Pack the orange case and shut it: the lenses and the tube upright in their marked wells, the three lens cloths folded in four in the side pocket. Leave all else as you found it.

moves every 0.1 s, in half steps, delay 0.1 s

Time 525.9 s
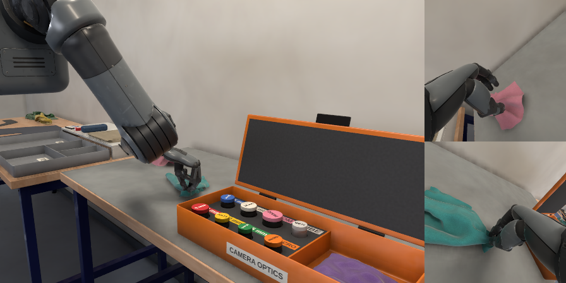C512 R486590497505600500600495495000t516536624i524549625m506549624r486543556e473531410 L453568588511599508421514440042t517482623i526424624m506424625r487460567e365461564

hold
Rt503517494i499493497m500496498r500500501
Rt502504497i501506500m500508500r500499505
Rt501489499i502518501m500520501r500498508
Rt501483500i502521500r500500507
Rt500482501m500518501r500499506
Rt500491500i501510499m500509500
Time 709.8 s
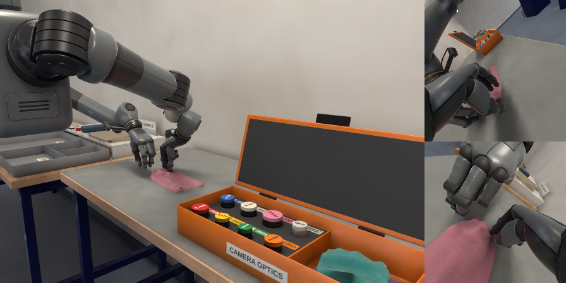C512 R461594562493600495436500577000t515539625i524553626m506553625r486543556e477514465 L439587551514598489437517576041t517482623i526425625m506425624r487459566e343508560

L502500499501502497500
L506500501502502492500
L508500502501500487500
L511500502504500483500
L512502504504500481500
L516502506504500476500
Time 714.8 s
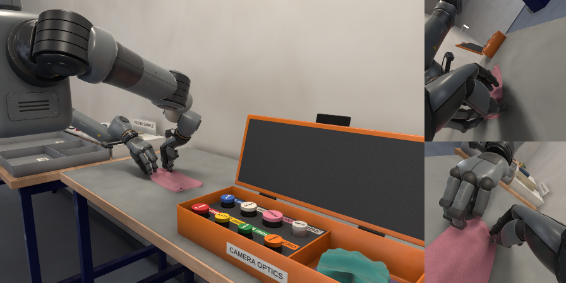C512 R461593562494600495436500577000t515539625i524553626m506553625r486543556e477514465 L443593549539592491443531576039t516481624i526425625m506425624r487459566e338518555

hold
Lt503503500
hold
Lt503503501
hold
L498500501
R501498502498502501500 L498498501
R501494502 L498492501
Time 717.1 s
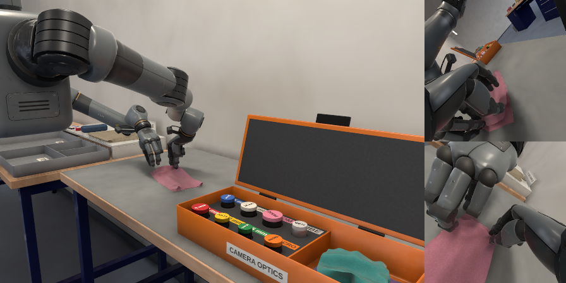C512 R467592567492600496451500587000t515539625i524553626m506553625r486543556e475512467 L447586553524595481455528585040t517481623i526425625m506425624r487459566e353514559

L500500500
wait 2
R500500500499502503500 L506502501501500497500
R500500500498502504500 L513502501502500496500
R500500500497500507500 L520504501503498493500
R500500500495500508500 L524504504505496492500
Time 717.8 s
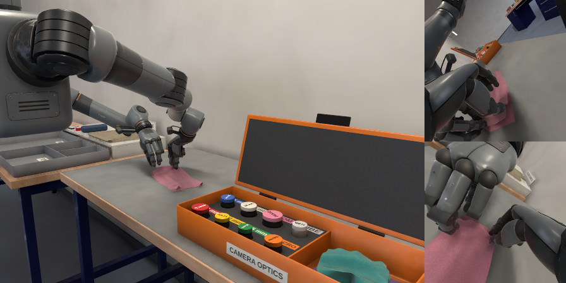C512 R467592567490599495452500588000t515539625i524553626m506553625r486543556e474512468 L449586553525595482455528585040t517481623i526425625m506425624r487459566e354515559

R500500500495500508500 L521506503505496492500
L515502502
R499500498499500503500 L508502502
hold
hold
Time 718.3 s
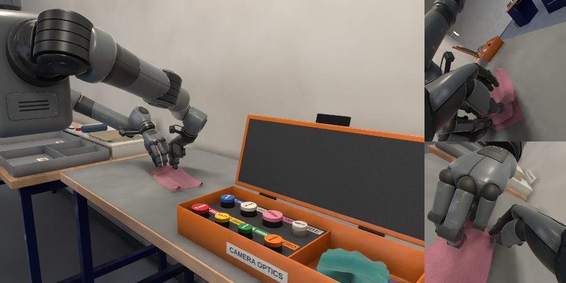C512 R466592567485599493452499587000t515539625i524553626m506553625r486543556e471513469 L453587554530594485455528585040t517481623i526425625m506425624r487459566e355517559

R500500500
hold
hold
L500502500
L500506500
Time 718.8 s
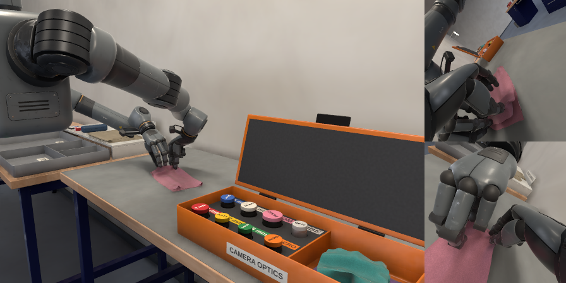C512 R466592567485599493452499587000t515539625i524553626m506553625r486543556e471513470 L453587554530594485455528585040t517481623i526425625m506425624r487459566e355517559

L499512498
L499516498
L500518500
L500516500
L500514500
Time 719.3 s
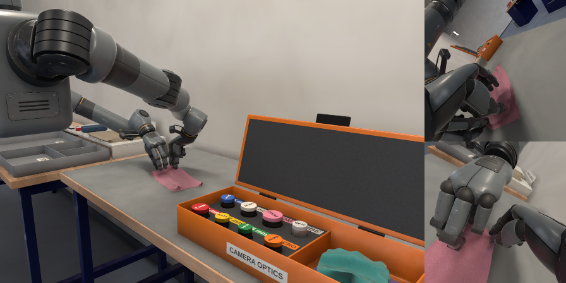C512 R466592567485599493452499587000t515539625i524553626m506553625r486543556e471513470 L453591554530594485455528585040t517481623i526425625m506425624r487459566e356519558

L500510500
hold
hold
hold
L500502500
hold
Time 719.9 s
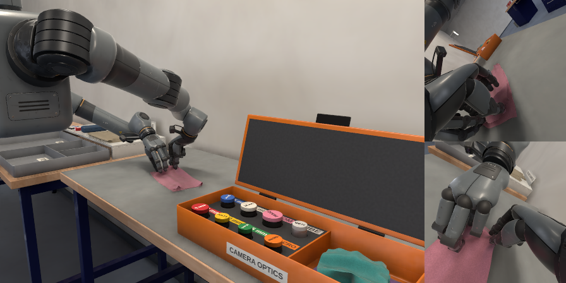C512 R466592567485599493452499587000t515539625i524553626m506553625r486543556e471513470 L453593554530594485455528585040t517481623i526425625m506425624r487459566e357519557

hold
hold
L497500499
L496500500
L495500503499502503500
L493500504
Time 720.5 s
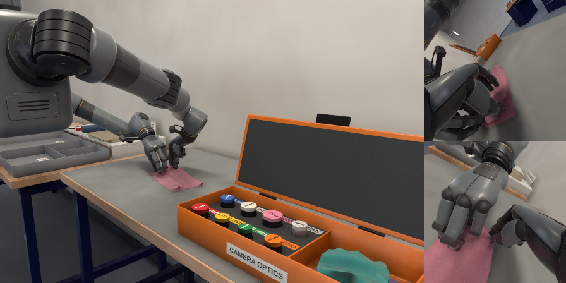C512 R466592567485599493452499587000t515539625i524553626m506553625r486543556e471513470 L453593554530594485455528585040t517481623i526425625m506425624r487459566e356520557

L492500503499502506500
L488500503497502507500
L487500506497502507500
L488500508499500506500
L491500504499500506500
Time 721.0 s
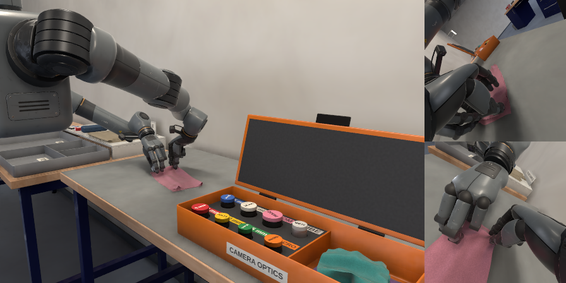C512 R466592567485599493452499587000t515539625i524553626m506553625r486543556e471513470 L450593556524596483455527585040t517481623i526425625m506425624r487459566e357518558

L492500503
L494500502499502503500
L494500502499502503500t500501501
L498500501
hold
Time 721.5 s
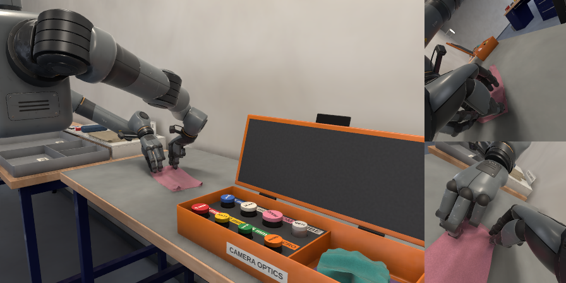C512 R466592567485599493452499587000t515539625i524553626m506553625r486543556e471513470 L448593556521596482455526585041t516482624i526425625m506425624r487459566e357518558

hold
L500496500t500500499
L500492500
L498486501501500502500
L498482501502500503500
L500484504510502508500
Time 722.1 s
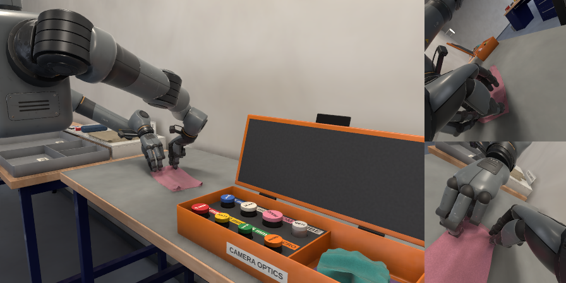C512 R466592567485599493452499587000t515539625i524553626m506553625r486543556e471513470 L448591556521596483455525585040t517482623i526425625m506425624r487459566e357516559

L503488508517504515500
L504490507516506518500
L504492507514504515500
L500496504512504511500
L499496503507502507500
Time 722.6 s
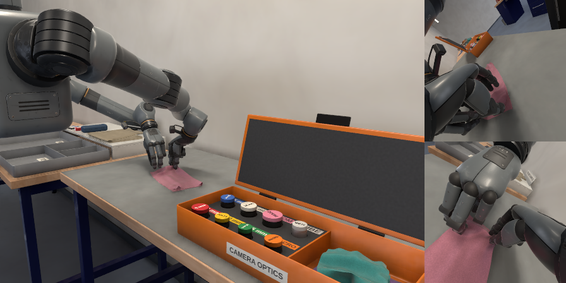C512 R467592567485599493452499587000t515539625i524553626m506553625r486543556e471513470 L448589558508600495456508589041t517482623i526425625m506425624r487459566e361510561

hold
L500500500501500502500
hold
hold
L500502500
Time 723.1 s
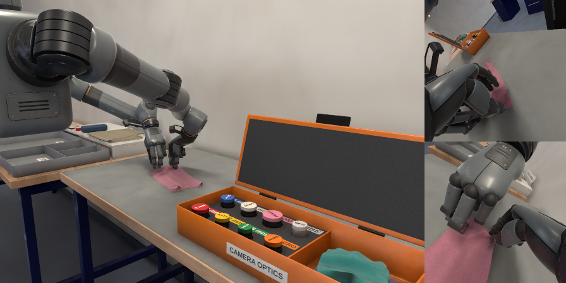C512 R466592567485599493452499587000t515539625i524553626m506553625r486543556e471513470 L448588559505600497456505590041t517482623i526425625m506425624r487459566e362509561

L501506497
L501510497
L501512497498500501500
L501516497
L501520497
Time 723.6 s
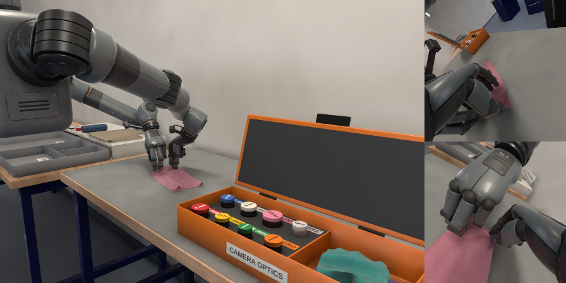C512 R466592567485599493452499587000t515539625i524553626m506553625r486543556e471513470 L448591558505600496456506590041t517482623i526425625m506425624r487459566e363511561

L500520500
L500514500
L500510500
L500508500
hold
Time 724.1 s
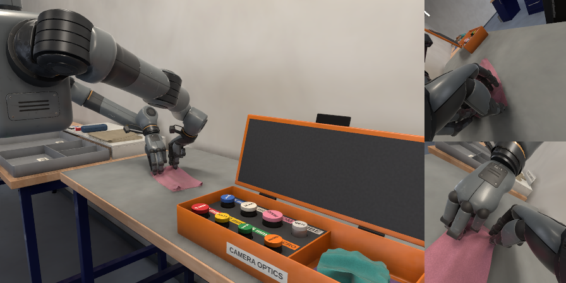C512 R466592567485599493452499587000t515539625i524553626m506553625r486543556e471513470 L448595558505600496456506590041t517482623i526425625m506425624r487459566e364513560

Lt500500501
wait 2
L501502497t500495500i500505500m500505500
L502502496t500494500
L503502493i500505500m500505500
L505502492t500494500i500505500m500505500
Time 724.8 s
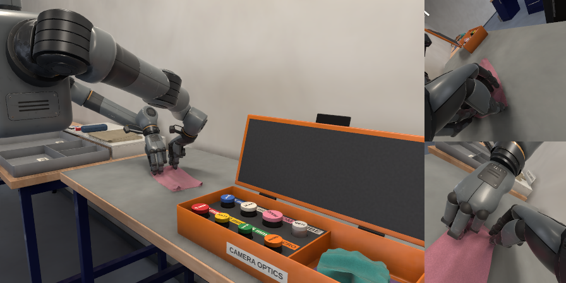C512 R466592567485599493452499587000t515539625i524553626m506553625r486543556e471513470 L448595558505600497456505590033t516479624i526430625m506430624r487459566e364513560

L505502492t501494500i500505500m500505500
L505502492t501493499i500505500m500505500
L503502493t501493499i500505500m500505500
L502502492t500493499i500505500m500505500
L502502492i499505500m500505500
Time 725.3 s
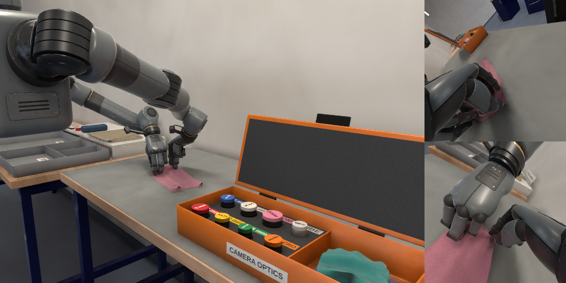C512 R466592567485599493452499587000t515539625i524553626m506553625r486543556e471513470 L449595556505600497456505590021t517474624i525436625m506437625r487459566e364513560

L503500493t500495500i499505500m500505500
L503500493t500495500i499506500m500505500
L503502493t500495500i499506500m500505500
L503502493t500495500i499506500m500505500
L504502495t500494500i499506500m500505500
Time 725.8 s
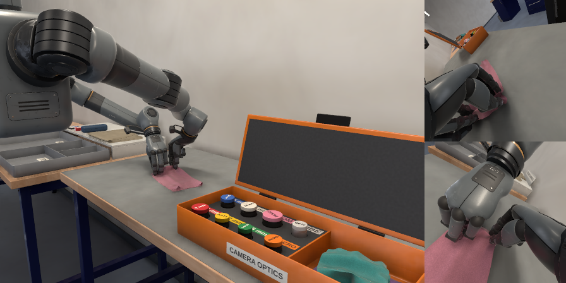C512 R466592567485599493452499587000t515539625i524553626m506553625r486543556e471513470 L450595554505600496456505590007t516468624i524445625m506445625r487459566e364513560

L504502495t500494500i499507499m500505500
L504500495m500506500
L502502496i500503499m500502499
Lt501490497i500505498m500504498r500500499
Lt502485496i499506498m500505497r500500497
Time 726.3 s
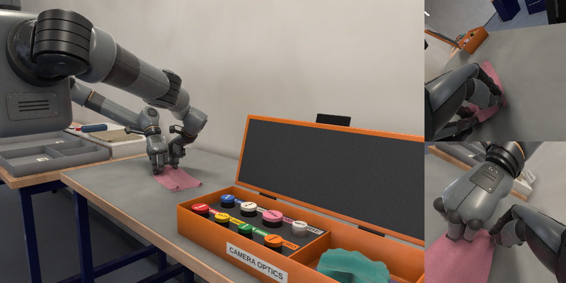C512 R466592567485599493452499587000t515539625i524553626m506553625r486543556e471513470 L450595554505600496456505590000t516467625i524451624m506449625r487459566e365513560

Lt502484495i499506497m500506497
Lr500500497
Lt502480493i499509496m500507496r500500497
Lt502479493i499511496m500508496
L500500500r500500497
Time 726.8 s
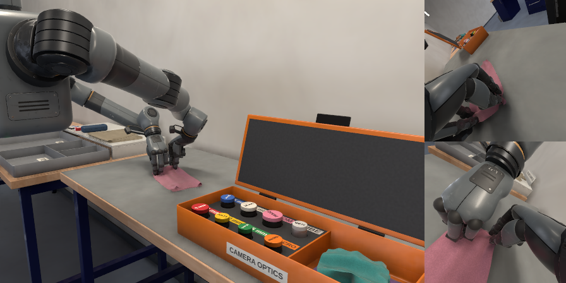C512 R466592567485599493452499587000t515539625i524553626m506553625r486543556e471513470 L450595554505600496456505590000t516464624i524450625m506451624r487459561e365513560

hold
Lr500499497
hold
Lr500499498
Lr500499498
hold
R500498500 L502500499r500499499
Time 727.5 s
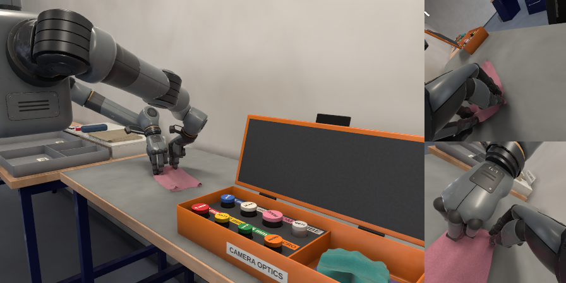C512 R466592567485599493452499587000t515539625i524553626m506553625r486543556e471513470 L450595554505600496456505590000t516465624i524451625m506451624r487458557e365513560

L502496499
R501494497 L501492497
R500490496501500497500 L501488497
R501488494 L501484497
R501486494 L501480497
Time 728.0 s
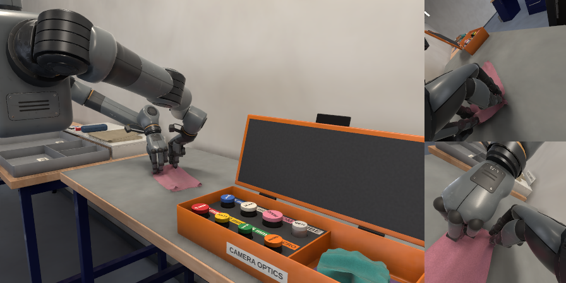C512 R466590566487599493452500587000t515539625i524553626m506553625r486543556e475512468 L451592553505600496456505590000t516465624i524451625m506451624r486457556e364512560

R501486494502500499500 L501478497
R498484494 L501478494
R500486493501500497500 L500482496
R501488494501500497500 L501484497
R500492496502500499500 L501486497
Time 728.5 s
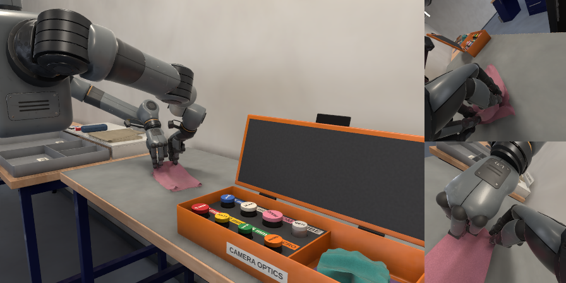C512 R467586565489599494451500587000t515539625i524553626m506553625r486543556e480509464 L451587552505600496456505590000t516465624i524451625m506451624r486457556e363509561

R501494497e509488496 L501490497
R499496498
L500498500
hold
hold
hold
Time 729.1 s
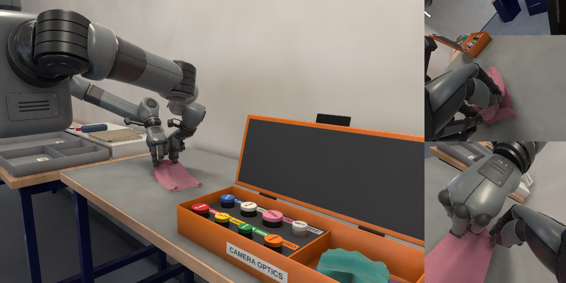C512 R467586564489599494452499587000t515539625i524553626m506553625r486543556e482508464 L451586552505600496456505590000t516465624i524451625m506451624r486457556e362508561

R500502500 L500502500
R501504502 L500506500
R499508503 L498510501
R499510503 L499512503501500502500
R499512506498500501500 L498516504
R500512507 L498518504503500501500
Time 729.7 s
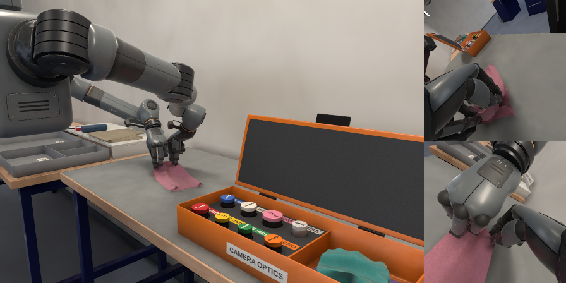C512 R467588565488599494452500587000t515539625i524553626m506553625r486543556e479509465 L451589553504600497456505590000t516465624i524451625m506451624r486457556e363509561

R500514507499500503500 L498520504503500501500
R500516504 L499518506503500501500
R499514506 L500516504503500501500
R500510504498500501500 L501512502
R499508503 L498510501
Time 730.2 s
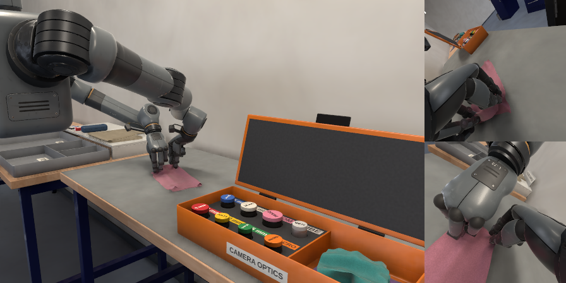C512 R467591567486599493452500587000t515539625i524553626m506553625r486543556e472512469 L450593554504600499456503590000t516465624i524451625m506451624r486457556e365511560

R498506501 L497508502501500502500
hold
hold
hold
L499500503
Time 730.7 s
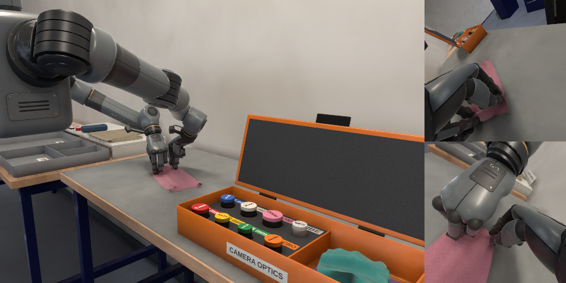C512 R466592567486599493451500587000t515539625i524553626m506553625r486543556e471513470 L450594554503600499456502590000t516465624i524451625m506451624r486457556e365512560

L498500504t502486495i500504498m500501498r500501502
L498498504t501500498i501490501m500489500r500501505
L497498507502500499500t501510499i502482500m500483500r500502509
L497498507503500501500t501512500i502481500m500481501r500502508
L496500505i501486499r500501505
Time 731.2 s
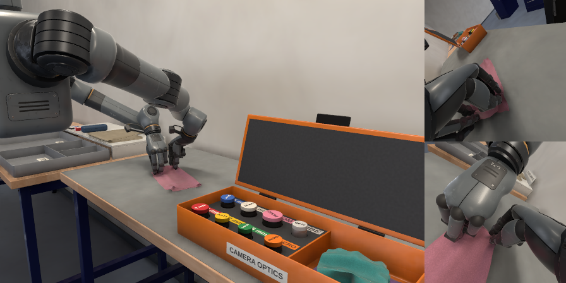C512 R466592567486599493451500587000t515539625i524553626m506553625r486543556e471513470 L449594556503600500456501590018t517471623i525436625m506436624r487460564e364511560

L498500504i501494499m500495500r500500502
L499498506t500501500i500499500m500499500r500500501
L499498506
L497498507
hold
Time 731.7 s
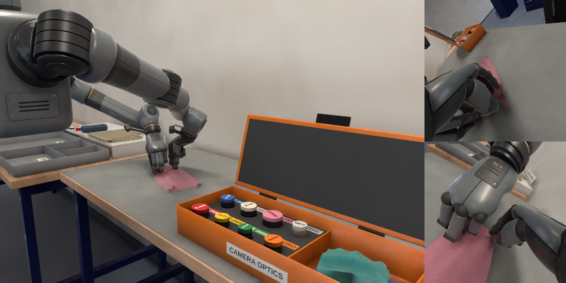C512 R466592567486599493452500587000t515539625i524553626m506553625r486543556e471513470 L449594557503600500456501590028t517475624i526431625m506431624r487460567e364511561

hold
hold
L500498500t500505500i501495500m500495500
L500494500t500511500i501489500m500489500
L500490500t500512500i501488500m500488500
L498488501499500498500
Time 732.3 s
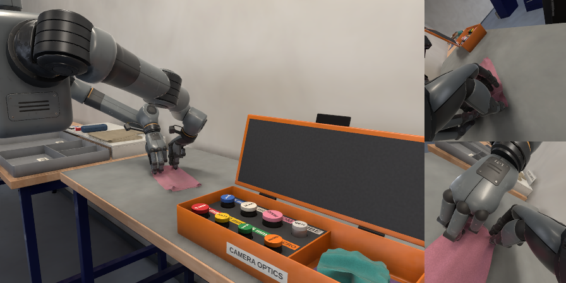C512 R466592567486599493452500587000t515539625i524553626m506553625r486543556e471513470 L448593557503600500456501590046t517484624i526422625m506421624r487460567e364510561

L498484501496500498500
L500482500494500499500
L502482499494500499500t500501500
L501486497495500496500
L501490497496500498500
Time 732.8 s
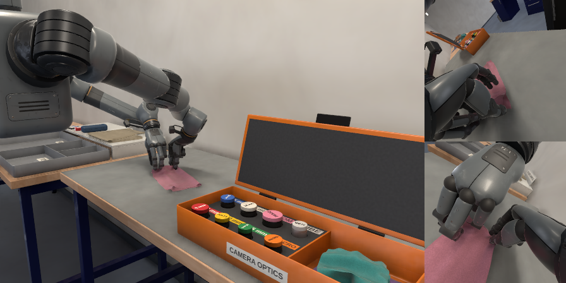C512 R466592567486599493451500587000t515539625i524553626m506553625r486543556e471513470 L449589557504600497456505590054t517488624i527418625m506418624r487460567e363510561

L501494497497500499500
hold
hold
hold
L505504497t500498500i500501500m500501500
L510510494499500503500t500493500i500503500m500503500r500500499
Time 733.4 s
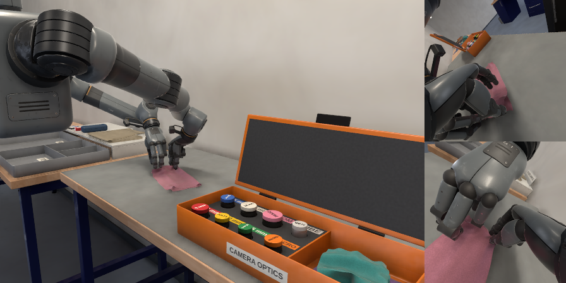C512 R466592567486599493451500587000t515539625i524553626m506553625r486543556e471513470 L449588557505600495456507590054t517488624i527418625m506418624r487460567e362509561

L512514492t500498500i500501500m500501500r500499500
L512514492502500503500t500492499i500504499m500504499r500500499
Lt500502500i500501500m500501500r500500501
hold
hold
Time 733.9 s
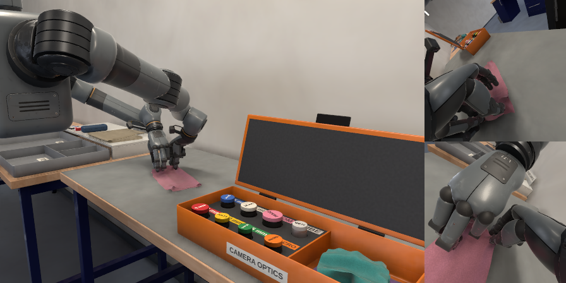C512 R467592567486599493452500587000t515539625i524553626m506553625r486543556e471513470 L451590555503600496456505590047t517484624i526421625m506421624r487460567e366511560

Li500499500
hold
L502504499
L502508499
L499510498
L499512498
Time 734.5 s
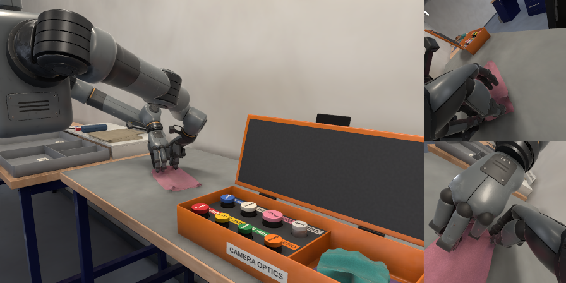C512 R466592567486599493452500587000t515539625i524553626m506553625r486543556e471513470 L451592555503600496456505590049t517486624i527420625m506421624r487460567e366512560

L500514500
L500516500
L500512500
L500508500
L500504500
